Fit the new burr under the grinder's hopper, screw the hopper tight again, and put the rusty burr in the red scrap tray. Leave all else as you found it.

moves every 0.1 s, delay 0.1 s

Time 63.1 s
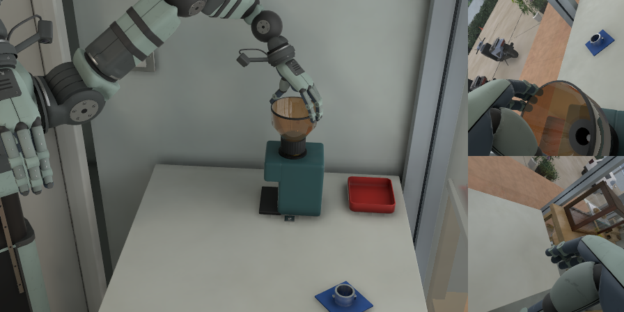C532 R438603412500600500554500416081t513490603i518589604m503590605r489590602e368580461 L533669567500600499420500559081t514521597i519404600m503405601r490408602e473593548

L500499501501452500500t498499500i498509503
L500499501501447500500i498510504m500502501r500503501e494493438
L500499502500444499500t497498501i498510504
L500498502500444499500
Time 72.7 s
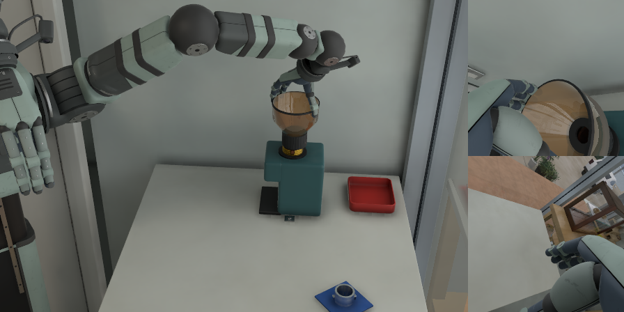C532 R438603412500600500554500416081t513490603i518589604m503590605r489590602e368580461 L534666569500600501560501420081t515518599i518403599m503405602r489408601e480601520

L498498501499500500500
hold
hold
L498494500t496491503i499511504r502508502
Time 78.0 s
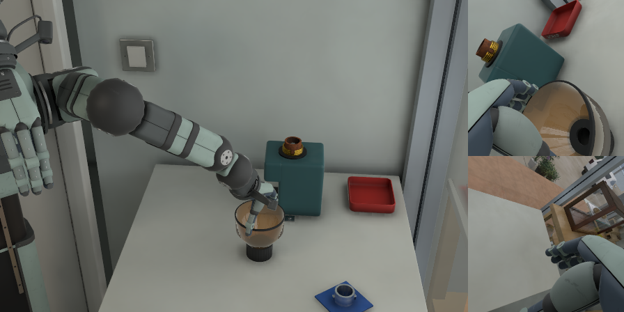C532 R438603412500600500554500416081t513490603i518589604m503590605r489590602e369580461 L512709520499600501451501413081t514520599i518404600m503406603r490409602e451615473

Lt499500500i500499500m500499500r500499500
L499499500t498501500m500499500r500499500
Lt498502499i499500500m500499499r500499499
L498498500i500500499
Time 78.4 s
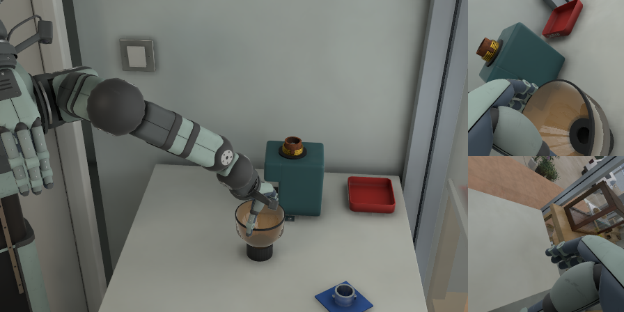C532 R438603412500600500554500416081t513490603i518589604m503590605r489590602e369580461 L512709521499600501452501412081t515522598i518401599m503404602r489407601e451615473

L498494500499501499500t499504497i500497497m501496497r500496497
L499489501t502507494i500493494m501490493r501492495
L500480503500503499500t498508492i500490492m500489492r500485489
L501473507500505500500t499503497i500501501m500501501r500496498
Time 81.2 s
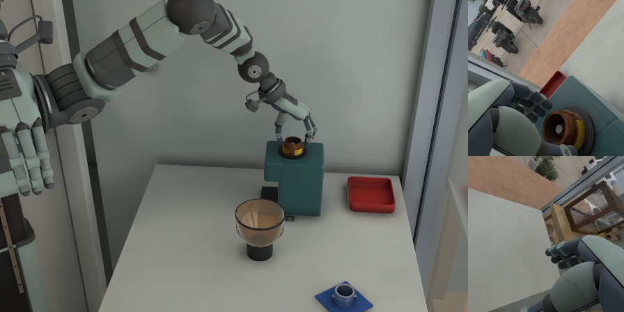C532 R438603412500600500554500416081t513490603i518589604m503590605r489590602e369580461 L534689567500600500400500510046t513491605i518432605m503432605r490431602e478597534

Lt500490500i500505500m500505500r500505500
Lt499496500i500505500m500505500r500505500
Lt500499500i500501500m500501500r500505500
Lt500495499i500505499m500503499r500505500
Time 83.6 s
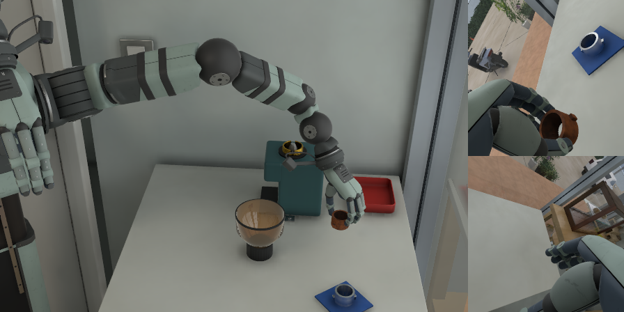C532 R438603412500600500554500416081t513490603i518589604m503590605r489590602e368580461 L556714523500600500432500574032t513484604i517439605m503439606r490445602e490622533

L498531501500500499500
L498523500t500489498i500507499m501504499
L498514500t500496500i500502500m500502500
L498507500t500501500i500499500m500499500
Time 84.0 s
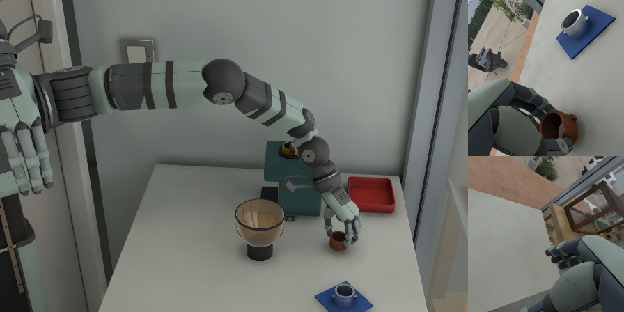C532 R438603412500600500554500416081t513490603i518589604m503590605r489590602e368580461 L556727524500600500432500574033t513484605i518439606m503439606r490445602e492635535

L498502500r500499500
Li500499500m500499500r500498500
Lt500501500i500499500m500499500
Lt500503500i500497500m500497500r500496500
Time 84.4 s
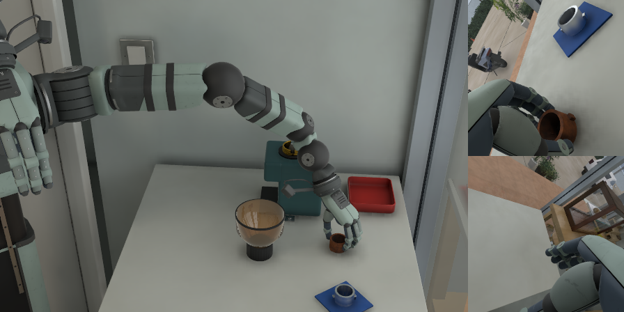C532 R438603412500600500554500416081t513490603i518589604m503590605r489590602e368580461 L556728524500600500432500573036t513486605i517437606m503437606r490443602e492636535

Lt500507500i500493500m500493500r500491500
Lt500506500r500489500
Lt500503500r500490500
hold
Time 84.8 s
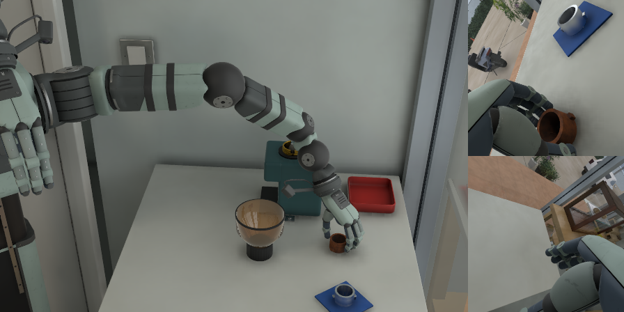C532 R438603412500600500554500416081t513490603i518589604m503590605r489590602e368580461 L556728524500600500432500573048t513492605i518431606m503431606r490433602e492636535

L498494500t500499500
L498487500
L497480493500503500500t500503500i500496500m500496500r500496500
L497474484500508500500t500504500r500495500
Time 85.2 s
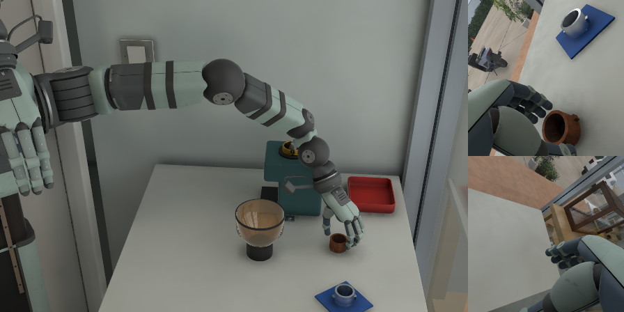C532 R438603412500600500554500416081t513490603i518589604m503590605r489590602e368580461 L556724523500600500433500574049t513491605i518430606m503430606r490430602e492632534

L497478467500516500500
L496486450500524500500
L496494446500526500500
L496498452500523500500
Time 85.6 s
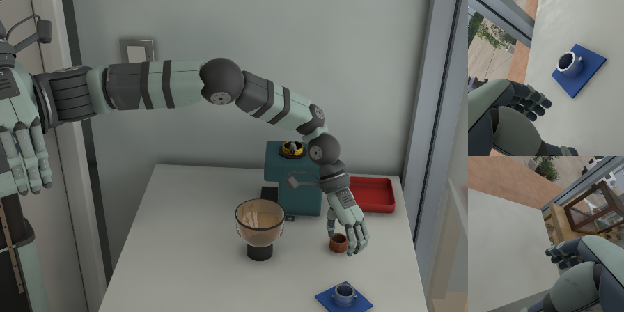C532 R438603412500600500554500416081t513490603i518589604m503590605r489590602e368580461 L555718507500600500454500589055t513495605i518427606m503427606r490426602e491632531

L495500458500521500500
L495499466499517500500
L496497474499513499500
L497496477500512499500
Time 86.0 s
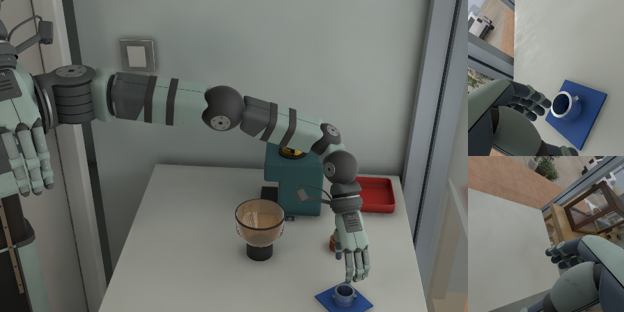C532 R438603412500600500554500416081t513490603i518589604m503590605r489590602e368580461 L554718490500600500483500599055t513495605i518427606m503427606r490426602e491649531

L496497476500511500500
L495498477499510501500
L494498484499507500500
hold
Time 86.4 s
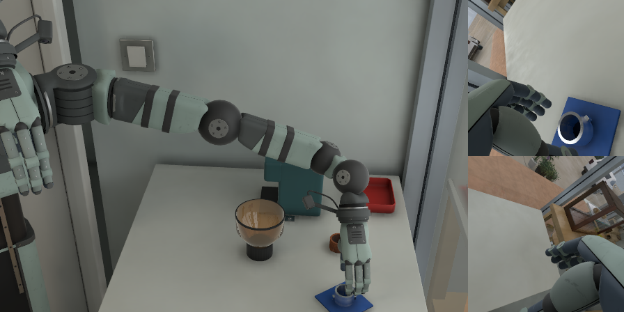C532 R438603412500600500554500416081t513490603i518589604m503590605r489590602e368580461 L554718482500600500496500600055t513495605i518427606m503427606r490426602e490653528

hold
hold
hold
hold
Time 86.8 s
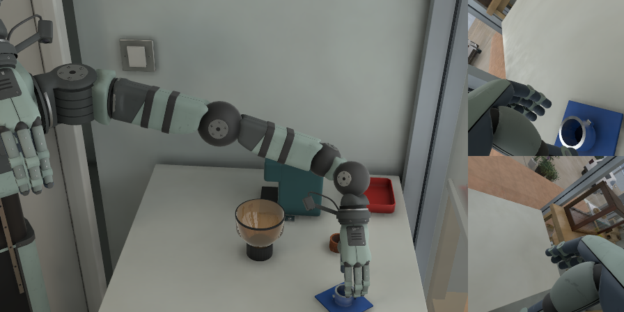C532 R438603412500600500554500416081t513490603i518589604m503590605r489590602e368580461 L554718481500600500497500600055t513495605i518427606m503427606r490426602e490653527

hold
L495498500
hold
hold
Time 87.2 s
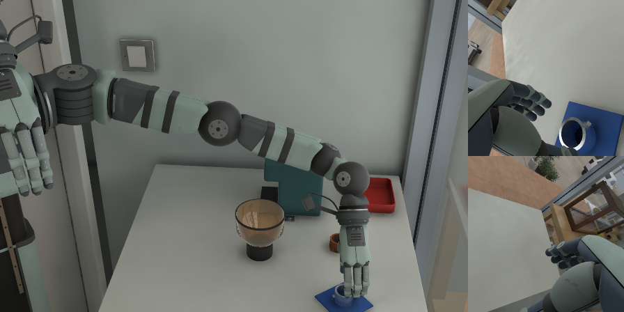C532 R438603412500600500554500416081t513490603i518589604m503590605r489590602e368580461 L553718481500600500497500600055t513495605i518427606m503427606r490426602e490653527

hold
hold
L497503502t500499500i500499500r500501500
L497509504t500495500i500502500m501502499
L497514505t500499500i500500499m500501500
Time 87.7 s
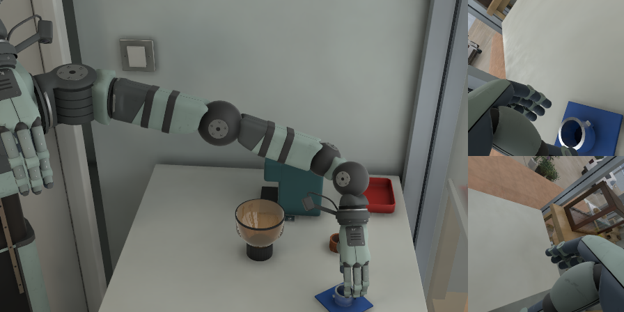C532 R438603412500600500554500416081t513490603i518589604m503590605r489590602e368580461 L553719481500600500497500600055t513495605i518427606m503427606r490426602e490653527

L497515503t500497500i500501500m500501500r500503500
L497512501t500493500i500504500m500503500r500507500
L496507500501501501500t500498500i500503500r500503500
Lt500496500i500506500m500506500r500504500
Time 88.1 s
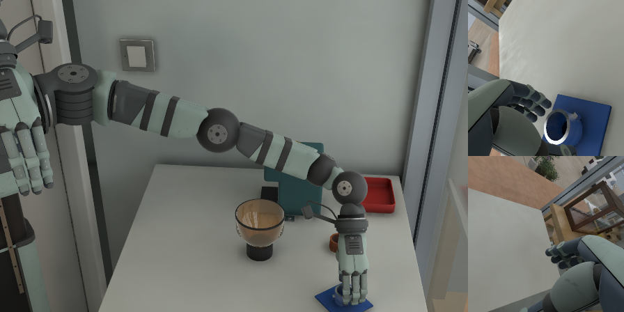C532 R438603412500600500554500416081t513490603i518589604m503590605r489590602e368580461 L554725482500600499497501600050t513491605i518428605m503428606r490429602e489658527

L496499500500500500500t500496500i500508500m500508500r500505500
Li500505500m500505500
Li500505500m500505500r500505500
Lt500496500i500504500m500504500r500505500
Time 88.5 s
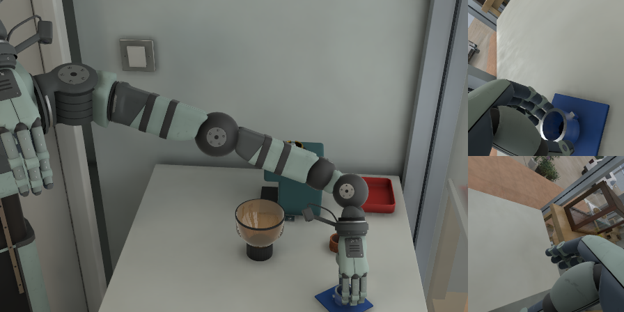C532 R438603412500600500554500416081t513490603i518589604m503590605r489590602e368580461 L553726482499600500497500600038t513486605i518436605m503436605r490435602e489659526

Lt500496500i500501500
Lt500497500i500502500m500501500r500505500
Lt500492498i500504499m500501499
Lt500486497i500508499m500503499
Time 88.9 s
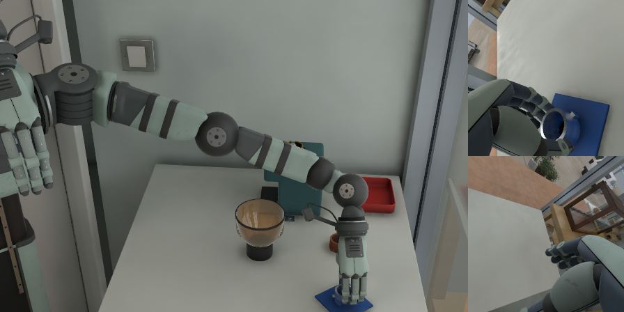C532 R438603412500600500554500416081t513490603i518589604m503590605r489590602e368580461 L554726482500600500497500600035t513485605i518437606m503438606r490441602e489659526

Lt501485497
Li500510498m500506499r500502500
Lt501486497e502494501
hold
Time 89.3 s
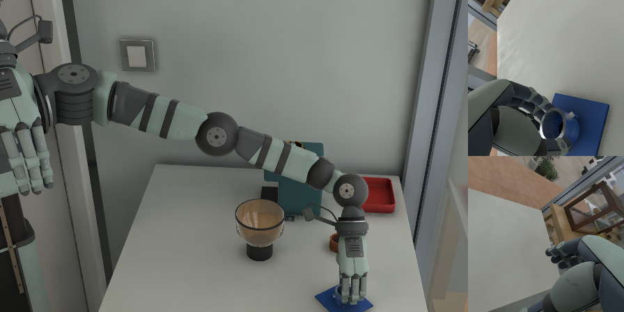C532 R438603412500600500554500416081t513490603i518589604m503590605r489590602e368580461 L554726482500600500497500600033t513483604i518437606m503438605r490442602e489659526

L496495501e503488503
L497489501t501488498i499508499m501505499e504483504
L496480503500499499500t501490498i499506499m501504499
L494472508500496500500
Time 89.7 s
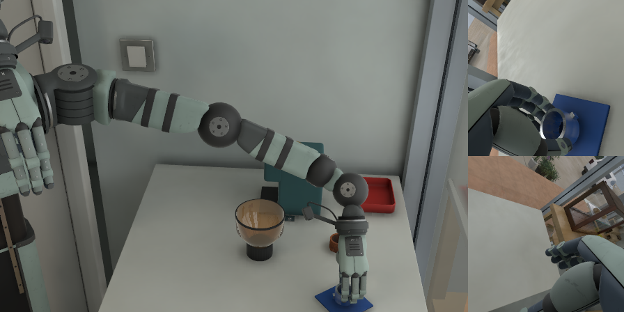C532 R438603412500600500554500416081t513490603i518589604m503590605r489590602e369580461 L554724482500600500497500600033t513484604i518438605m503438606r490444602e491649529

L492469517500492500500t501489498i499507499
L490473525500488500500t501487498i500508499
L489477531500485500500t501486497i500509498m500505498e495455519
L489478535500483500500t501485497e492458514
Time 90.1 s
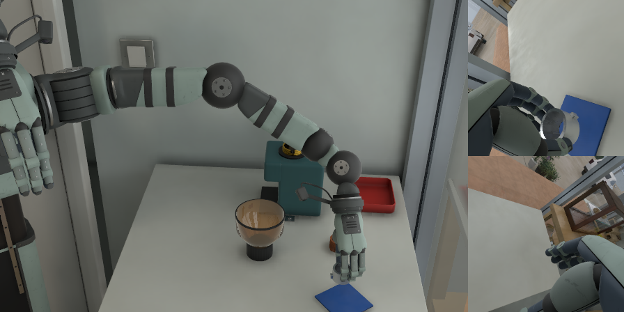C532 R438603412500600500554500416081t513490603i518589604m503590605r489590602e368580461 L551713490500600500484500599033t513484604i518438606m504438606r490444602e491628538

L488476540500481500500e488457517
L487476546500478500500e485459523
L485475553500475500500e480459524
L484473557501473500500e478459517
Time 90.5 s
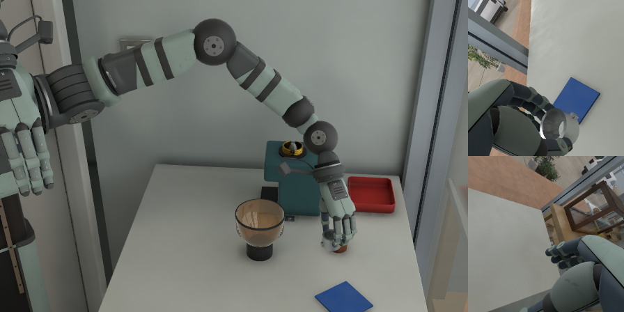C532 R438603412500600500554500416081t513490603i518589604m503590605r489590602e369580461 L547704508500600499456501590033t513484604i518438605m503438605r490444602e484609547

L483472559501472500500e478461502
L484471559501472500500e481466487
L484471559500472500500e484473478
L485471558500471500500e489481475
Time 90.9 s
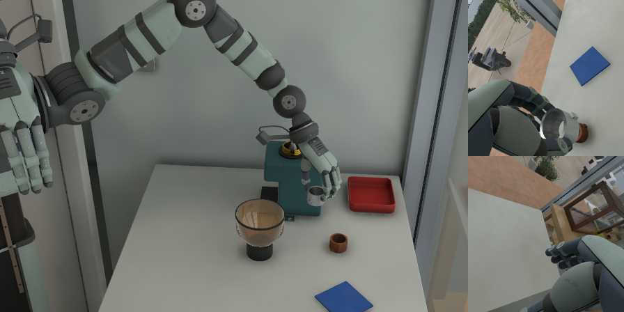C532 R438603412500600500554500416081t513490603i518589604m503590605r489590602e369580461 L541692532500600500423500564033t513484604i518438605m503438605r490444602e475594544

L485472557500472501500e490485480
L485473555501473501500e492490485
L486478550501476500500e494493491
L488484543500480500500e496495499
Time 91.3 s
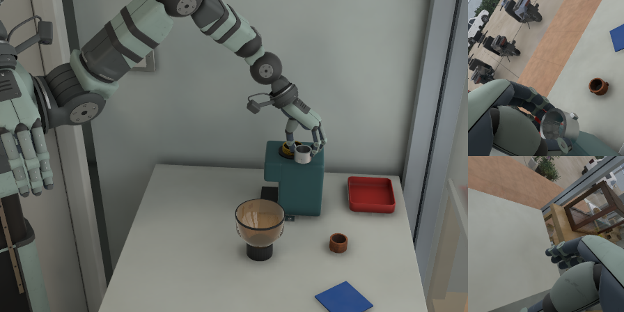C532 R438603412500600500554500416081t513490603i518589604m503590605r489590602e369580461 L536681556500600500404500529033t513484604i518438605m503438605r490444602e471589537

L491497530500486500500
L494508519501491500500e507507501
L496511509e510511496
L498508502500499500500e509510495
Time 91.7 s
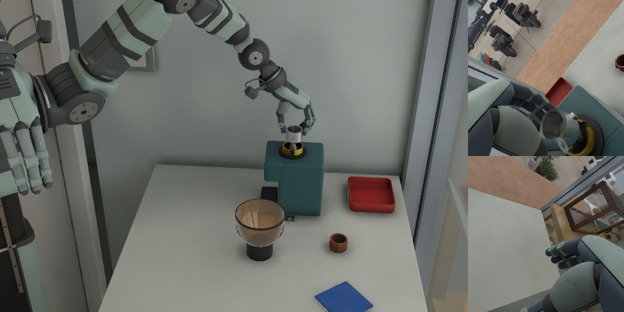C532 R438603412500600500554500416081t513490603i518589604m503590605r489590602e369580461 L533681567500600500401500510033t513484604i518438605m503438605r490444602e473590537

L498504500
L498500500
hold
hold
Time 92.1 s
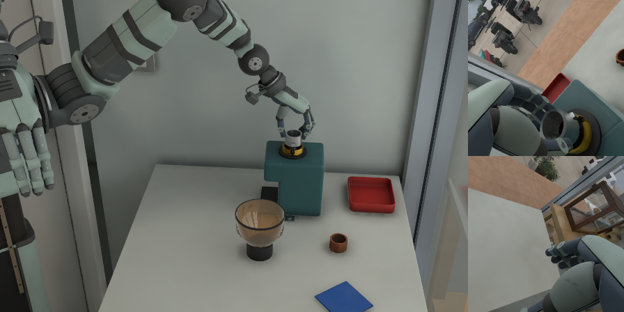C532 R438603412500600500554500416081t513490603i518589604m503590605r489590602e369580461 L533683567500600500401500510033t513484604i518438605m503438605r490444602e474591537

hold
hold
L500500500
L501500500
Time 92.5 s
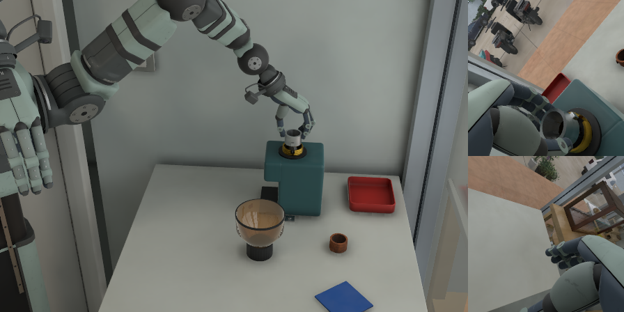C532 R438603412500600500554500416081t513490603i518589604m503590605r489590602e369580461 L533683567500600500401500510033t513484604i518438605m503438605r490444602e474592537

Lt502485497i499509498
hold
hold
L498499501500499500500
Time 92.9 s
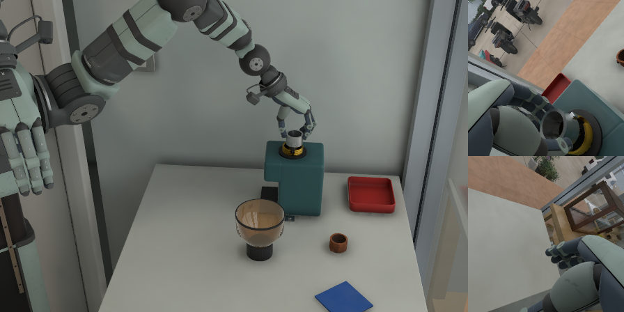C532 R438603412500600500554500416081t513490603i518589604m503590605r489590602e369580461 L534684567500600500401500510033t514484604i518438605m503438605r490444602e474592537

L497499501500498500500
L496501501500498499500
L497503500
L497504500500499500500
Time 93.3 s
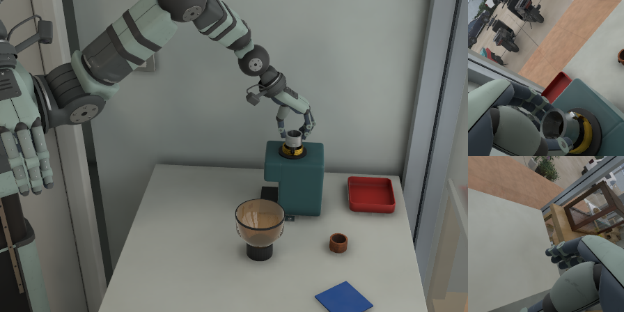C532 R438603412500600500554500416081t513490603i518589604m503590605r489590602e369580461 L533684568500600500400500508033t514484604i518438605m503438605r490444602e474592537

L498504501
L499505501
L499505500
L498504500
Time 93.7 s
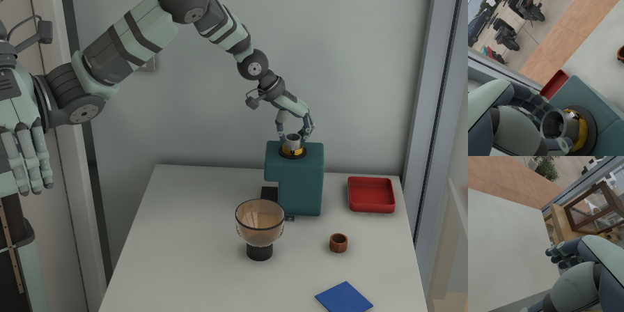C532 R438603412500600500554500416081t513490603i518589604m503590605r489590602e369580461 L533687568500600500400500507033t514484604i518438605m503438605r490444602e475593537

L498504500
L498504500
L498505500
L498506500
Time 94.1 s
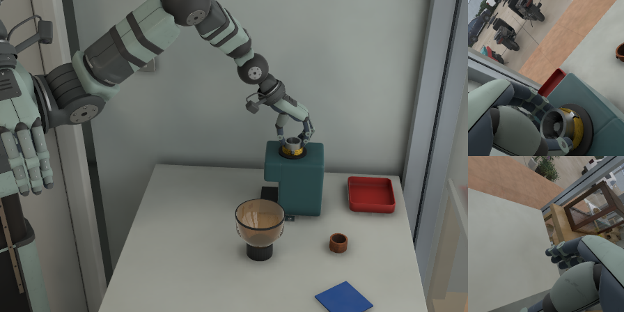C532 R438603412500600500554500416081t513490603i518589604m503590605r489590602e369580461 L533689568500600500400500507033t514484604i518438605m503439605r490444602e476594537

L498498501
hold
hold
hold
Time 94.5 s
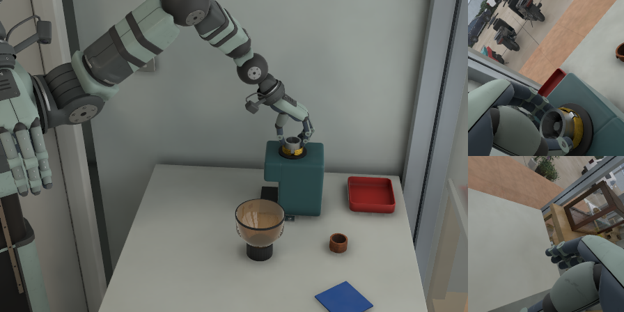C532 R438603412500600500554500416081t513490603i518589604m503590605r489590602e369580461 L533689568500600500400500507033t514484605i518438605m503439605r490444602e476594537

L498498500
Lt499485497
Lt500490498i500506499m500503499
Lt500498500i500501500m500501500
